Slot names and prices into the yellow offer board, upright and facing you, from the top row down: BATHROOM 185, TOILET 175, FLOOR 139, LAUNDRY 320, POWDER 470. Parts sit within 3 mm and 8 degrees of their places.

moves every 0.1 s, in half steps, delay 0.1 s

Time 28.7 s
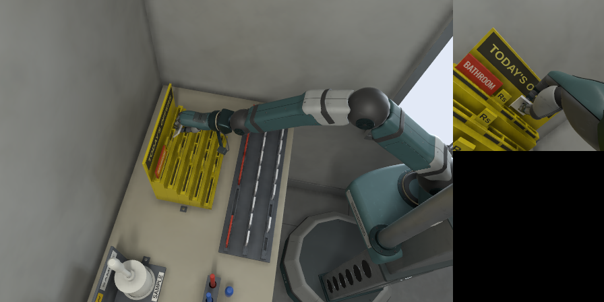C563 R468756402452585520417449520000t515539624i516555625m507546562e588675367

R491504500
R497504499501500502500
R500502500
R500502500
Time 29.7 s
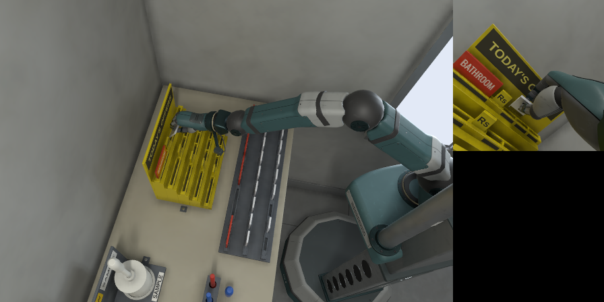C563 R465757403451585521417447520000t515539624i516555625m507546562e586678368

R501514497504498498500
R501512497t504510497
R499508494500498500500
R497504490501498497500
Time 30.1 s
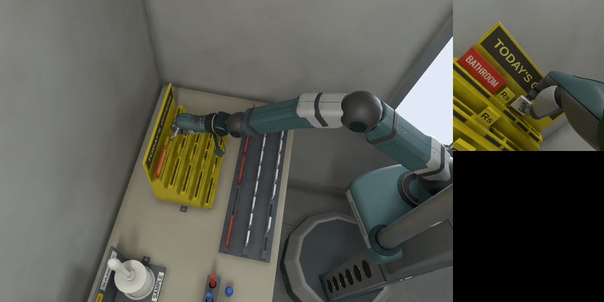C563 R466760402452585522416448517000t516539624i516555625m507546562e585679368

R492502493498498488500
R487500500493500474500
R484498504489500467500
R484500504491500471500
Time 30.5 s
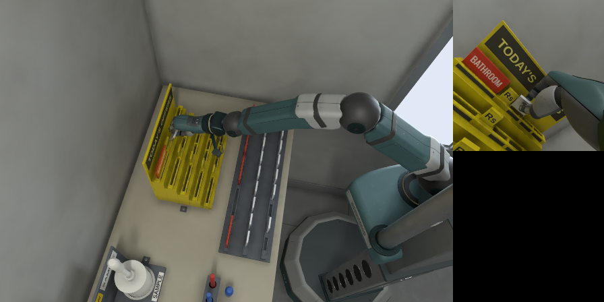C563 R464761401459589520412456517000t516539624i516555625m507546562e584681368

R488504502497500495500
R491506505506500520500
R498508508508502528500
R499508512508502523500
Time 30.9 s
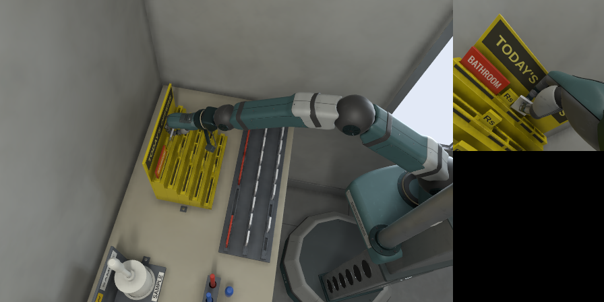C563 R462761402464592518410461518000t516539624i516556625m507546562e583683368

R500504509
R502500504501500506500
hold
hold
